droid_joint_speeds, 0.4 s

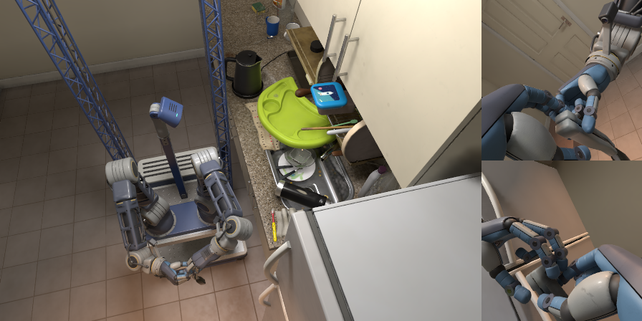R joints -47 -7 -47 126 -67 -65 122, 593 36 1073, -2 100 -6, 94 4 33, 4, tips 16 28 104, 15 50 105, 6 38 53, -9 36 47. L joints 46 1 35 83 -127 -86 102, 590 52 1092, 9 -28 -96, -34 89 -29, 40, tips 13 -15 104, 20 -65 105, 6 -71 105, -8 -34 54. Torso joints 271. Camera 938 139 2238, -53 11 -84, 22 98 -1

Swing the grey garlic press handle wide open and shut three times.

[0.00, 0.00, 0.00, 0.00, 0.00, 0.00, 0.00, 1.00, 0.000, 0.000, 0.000, 0.000, 0.000, 0.000, 0.000, 0.000, 0.000, 0.000, 0.000, 0.000, 0.00, 0.01, 0.00, -0.02, 0.00, -0.01, 0.02, 0.53, 0.000, 0.000, 0.000, 0.000, 0.000, 0.000, -0.001, 0.014, 0.002, 0.000, 0.000, 0.000, 0.000]
